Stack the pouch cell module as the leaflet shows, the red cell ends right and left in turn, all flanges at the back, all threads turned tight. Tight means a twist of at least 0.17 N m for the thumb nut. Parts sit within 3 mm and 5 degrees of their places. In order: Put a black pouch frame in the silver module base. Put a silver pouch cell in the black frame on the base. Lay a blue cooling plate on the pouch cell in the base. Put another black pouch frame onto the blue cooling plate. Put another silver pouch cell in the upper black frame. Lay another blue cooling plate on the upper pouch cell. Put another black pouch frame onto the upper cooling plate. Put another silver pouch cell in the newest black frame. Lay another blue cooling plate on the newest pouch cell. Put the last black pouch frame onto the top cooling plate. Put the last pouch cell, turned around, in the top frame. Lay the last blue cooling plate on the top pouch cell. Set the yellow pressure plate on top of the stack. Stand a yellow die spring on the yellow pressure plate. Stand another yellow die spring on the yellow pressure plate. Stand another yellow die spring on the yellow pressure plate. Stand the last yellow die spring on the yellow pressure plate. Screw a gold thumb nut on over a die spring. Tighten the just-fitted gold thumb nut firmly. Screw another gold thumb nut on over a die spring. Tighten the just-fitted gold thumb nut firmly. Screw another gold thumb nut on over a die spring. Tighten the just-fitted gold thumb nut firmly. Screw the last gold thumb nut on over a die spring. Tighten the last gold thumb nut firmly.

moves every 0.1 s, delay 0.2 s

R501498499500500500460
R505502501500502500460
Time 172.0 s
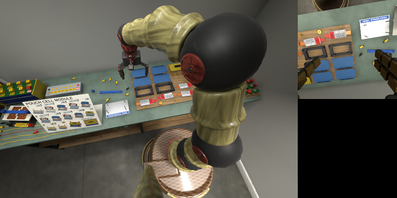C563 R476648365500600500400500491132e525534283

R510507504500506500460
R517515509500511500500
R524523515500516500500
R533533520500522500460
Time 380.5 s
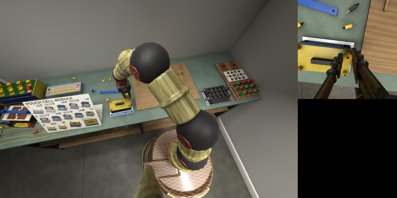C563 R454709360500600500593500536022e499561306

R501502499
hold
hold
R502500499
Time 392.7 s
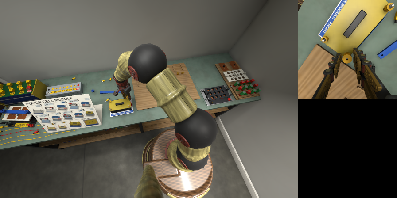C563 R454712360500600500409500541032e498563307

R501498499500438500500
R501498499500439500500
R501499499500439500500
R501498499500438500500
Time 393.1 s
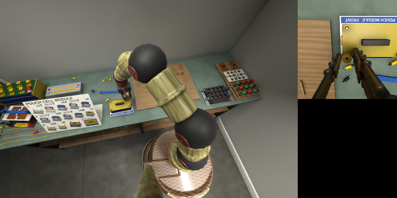C563 R454712360500600500411500455032e498563307

R501498499500438500500
R501498500500438501500
R501498500500438501500
R502498499501438500500
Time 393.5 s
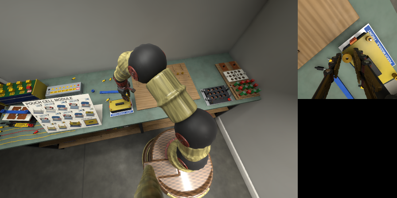C563 R454712360500600500479500402032e498563307

R501498499501438500500
R501499498500438500500
R501498499500439500500
R501498499500439500500
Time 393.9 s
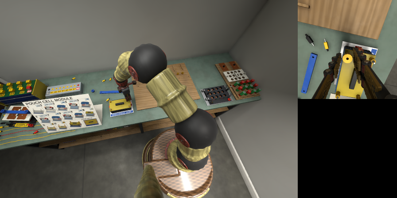C563 R454712360500600500564500423032e498563307

R501498499500438500500
R501498499500438500500
R501498500500442501500
R501498500500463501500
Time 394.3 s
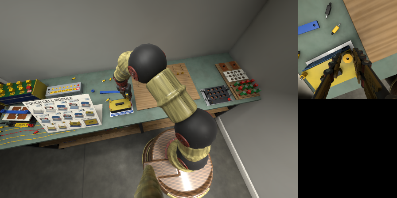C563 R454712360501600500600499501032e498563307

hold
R501498498500498500500
hold
R501498499501500500485
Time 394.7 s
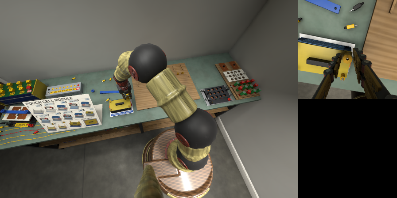C563 R454712360500600500590500543032e498563307

hold
hold
hold
hold
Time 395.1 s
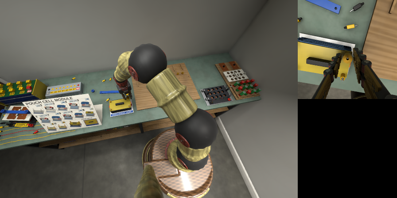C563 R454712360500600501590500544032e498563307

hold
hold
hold
hold
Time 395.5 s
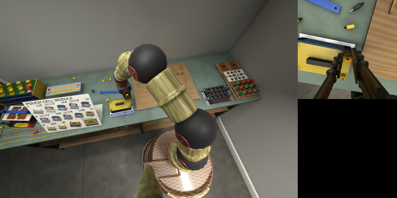C563 R454712360500600500590500544022e498563307

R501498499500500500493
R501498499500504500500
R501498499500525500504
R501498499500548500500
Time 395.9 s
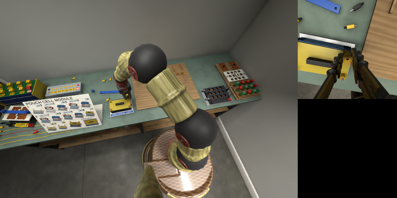C563 R454712360500600500590500543022e498563307

R501498499500559500500
R501498499500561500500
R501498499500562500500
R501498499500562501500
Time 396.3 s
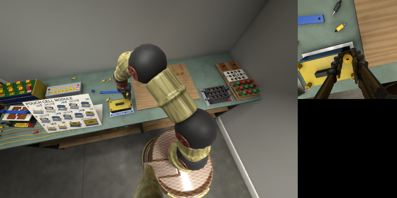C563 R454712360500600500598500478021e498563307

R501498498500562501500
R500499498500562500500
R500499498500562500500
R500499499500562501500
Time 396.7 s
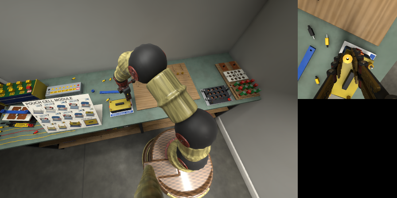C563 R454712360500600500544500410021e498563307

R500499499500562501500
R500498499500562501500
R500498499500562501500
R500499499500562501500
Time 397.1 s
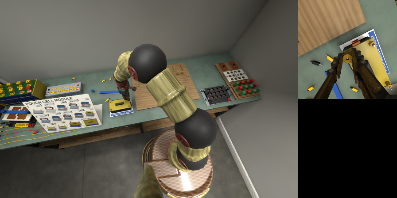C563 R454713360500600500457500410021e497563307

R500499499500562501500
R500499499500562501500
R500498500500562500500
R500498500500562500500
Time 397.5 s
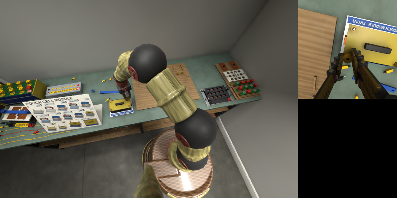C563 R454713360500600500403500477021e497563307

R500498500500562501500
R500499500501561501500
R500499500501561500500
R500499500500562500500
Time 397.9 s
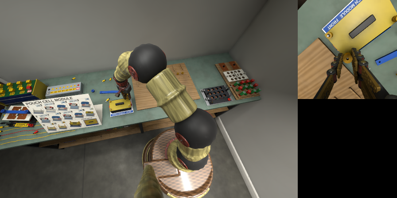C563 R454713360500600500421500561021e498563308

R500499500500562500500
R501499500500562500500
R501498500500562500500
R501498500500558500510
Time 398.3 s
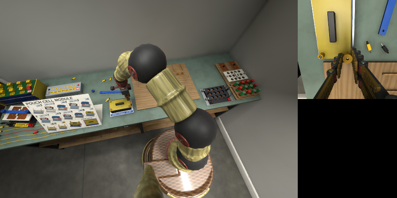C563 R454713360500600500498500600021e497564308

R501498500501537500500
R501498499501515500500
hold
hold
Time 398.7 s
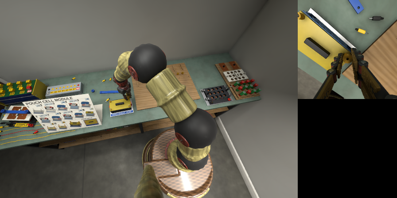C563 R454713360500600500560500580022e498563307

hold
R501499499500495500500
R501498499500475500500
R501498499500453500500
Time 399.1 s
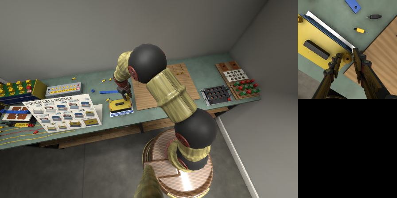C563 R454713360500600500560500580032e498563307

R501498499500441500500
R502499499500438500500
R502498499500438500500
R501498499500438500500
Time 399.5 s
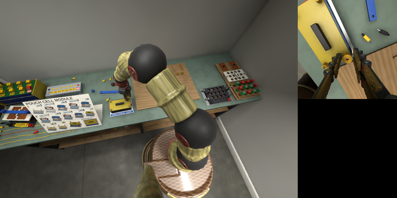C563 R454713360500600500498500600032e498563307

R501498499500438500500
R501498499500438500500
R501498500500438500500
R501498500500438500500
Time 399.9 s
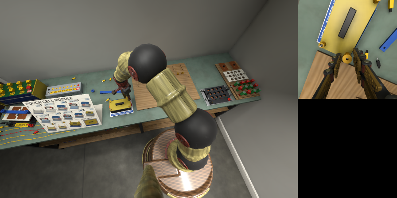C563 R454713360500600500420500560032e498563307

R501499499500439500500
R501498499500439500500
R501498499500438500500
R501498499500438500500
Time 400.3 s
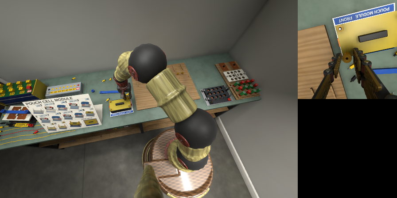C563 R454713360500600500403500476032e498563307

R501498499500438500500
R501498499500438500500
R501498499500438500500
R501499499501438500500
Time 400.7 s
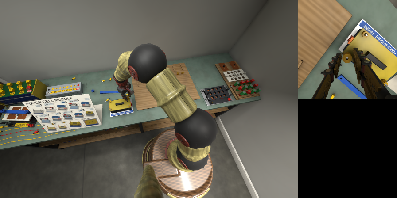C563 R454713360500600500458500409032e498563308

R501498499501438500500
R501498499500439500500
R501498499500439500500
R501499500500438500500
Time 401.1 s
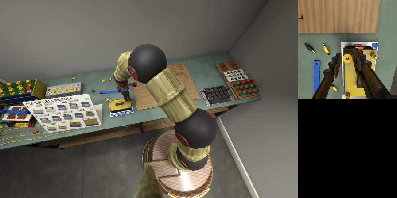C563 R454713360500600500545500411032e498563307

R501498499500438500500
R501498499500438500500
R501498499500438501500
R501498499500442501500
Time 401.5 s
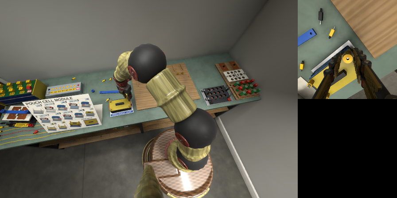C563 R454713360500600500598500479032e498563307

R502498499500463500500
hold
hold
hold
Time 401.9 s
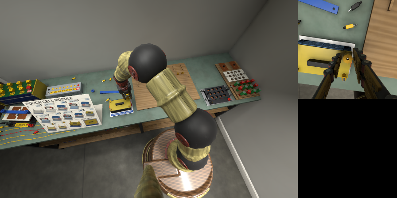C563 R454713360500600500590500544032e498563308

R501498499500500500485
hold
hold
hold
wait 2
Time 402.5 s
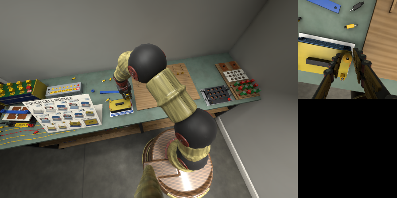C563 R454713360500600500590500544027e498563308

hold
hold
R501498499500500501493
hold
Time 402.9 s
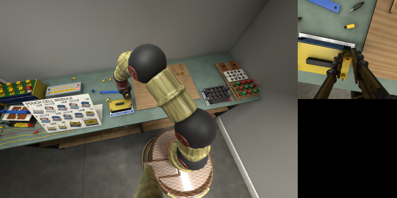C563 R454713360500600500590500544022e498563308

R501498499500513500500
R501498500500537500500
R501498499500555500500
R501498499500561500500
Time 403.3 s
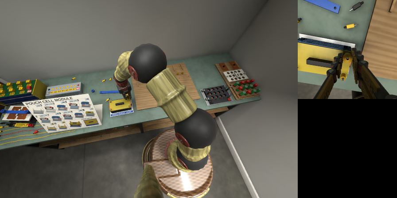C563 R454713360500600500595500531022e498563308

R501498499500562500500
R501498499500562500500
R501498499500562500500
R501498499500562500500
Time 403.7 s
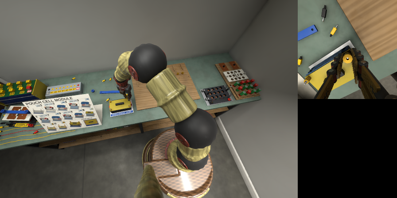C563 R454713360500600500585500447021e498563307

R501498499500562500500
R501498499500562500500
R501498499500562500500
R500498499500562500500
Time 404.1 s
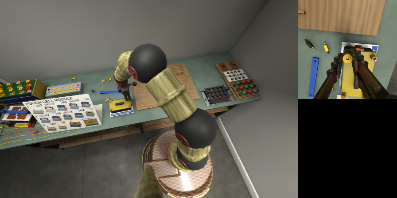C563 R454713360500600500511500401021e498563307

R500498499500562500500
R500498499500561501500
R500498499500561501500
R500498499500562501500
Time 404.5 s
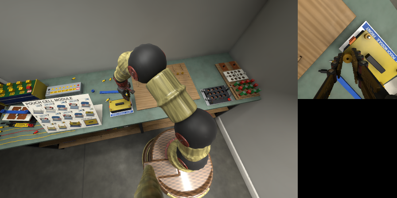C563 R454713360500600500430500429021e497563307

R500498499500562501500
R500498499500562501500
R500498499500562501500
R500498499500562501500
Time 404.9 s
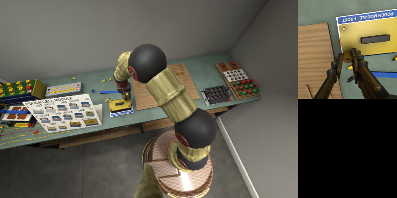C563 R454713360500600500400500510021e497563307

R500498500500562501500
R500498500500562500500
R500498500500562500500
R500498500500562500500
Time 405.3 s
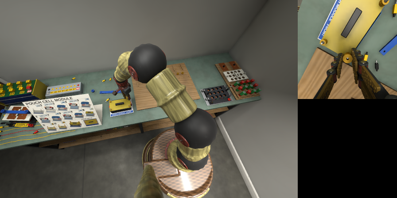C563 R454713360500600500445500584021e497564308

R500498500500562500500
R500498500501562500500
R500498500501549500510
R501498500501525501500
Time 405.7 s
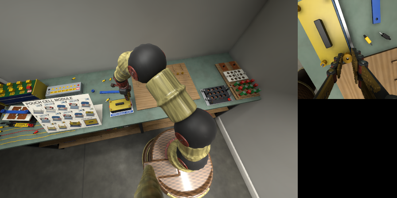C563 R454713360500600500531500595021e497564308

hold
R501498500500501500500
hold
hold
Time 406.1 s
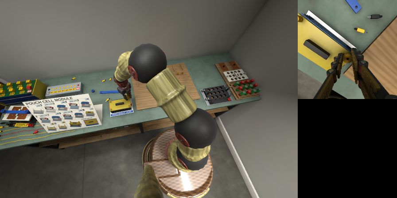C563 R454713360500600500560500580026e498563308

R501498499500486500500
R501498498500463500500
R501498499500445500500
R501498499500439501500
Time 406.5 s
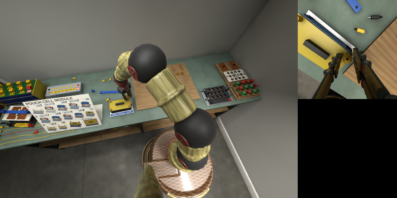C563 R454713360500600500549500587032e498564308

R501498499500439501500
R501498499500439500500
R501498499501438500500
R501499499500438500500
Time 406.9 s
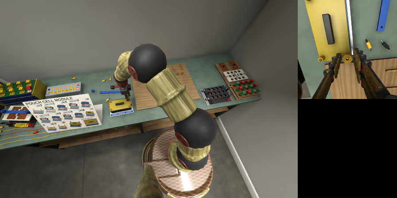C563 R454713360500600500465500594032e498563308

R502499499500439500500
R501498500500439500500
R501498500500439500500
R501498499500438500500
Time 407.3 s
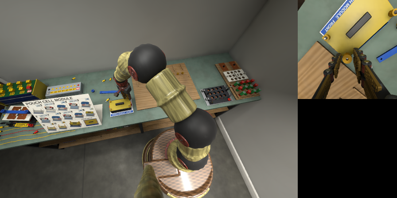C563 R454713360500600500405500532032e498564308

R501498499500452500500
R501498499500476500500
R501498499500493500500
hold
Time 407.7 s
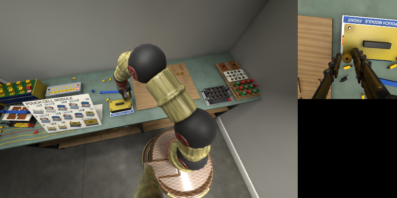C563 R454713360500600500409500459032e498564308

hold
R502498499
R503498498500500501468
hold
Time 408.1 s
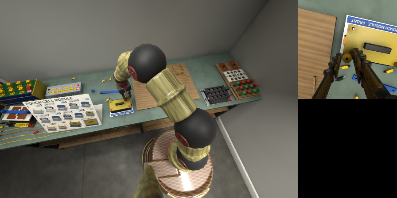C563 R454713360500600500410500456032e498564308

hold
hold
hold
hold
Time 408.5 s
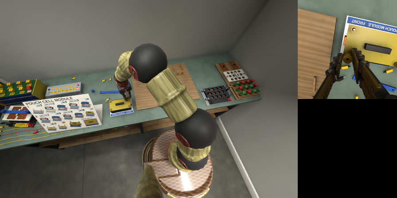C563 R454713360499600500410499456022e498563308

hold
hold
R501498500500504500500
R501498500500521500500
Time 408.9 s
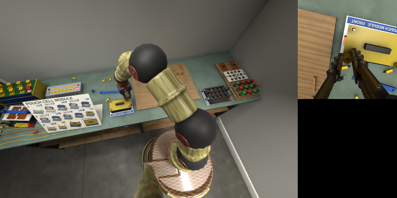C563 R454713360499600500410499456021e498563308

R501498500500540500500
R501498500500550500500
R501498500500551500500
R502498500500547500500
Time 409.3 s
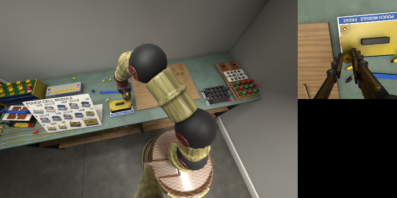C563 R454713360499600500400499502021e498563308

R502498500500542500500
R502498500500540500500
R502498500500539500500
R502498499500539500500
